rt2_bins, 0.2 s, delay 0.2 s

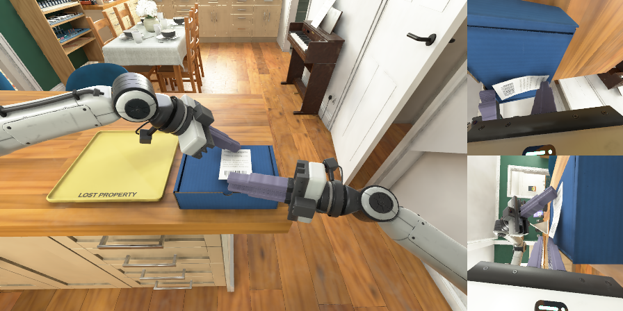R 400 -1 100, 25 97 -7, -10 -4 -99, 13. L 522 -2 91, 33 -62 -71, 94 30 17, 0. Base. Head 0 45. Camera 150 0 429, 71 0 -71, 0 -100 0

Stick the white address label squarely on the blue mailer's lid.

0 126 97 137 128 128 128 229 129 128 129 128 128 128 254 128 128 128 128 128
